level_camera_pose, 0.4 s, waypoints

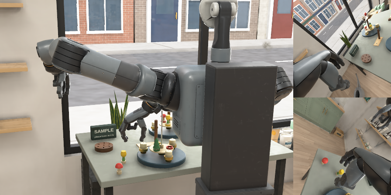R -51 532 1452, -1 100 7, -100 -1 9, 48, tips 17 15 123, 26 79 125, 6 79 125, -13 40 67. L -350 358 1518, 0 100 0, -10 0 -100, 48, tips 17 -15 124, 26 -79 125, 6 -79 125, -13 -40 67. Base. Camera 670, 0 24 97, 100 -1 0
R487633613499600507400499509048t500500500i500500500m500500500r500500500 L413589629500600500490500400048t500500500i500500500m500500500r500500500 B500500500

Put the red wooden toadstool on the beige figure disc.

R474645602500600500400500508048i500499500m500499500 L413589629500600501490501400049t499501500r500500499
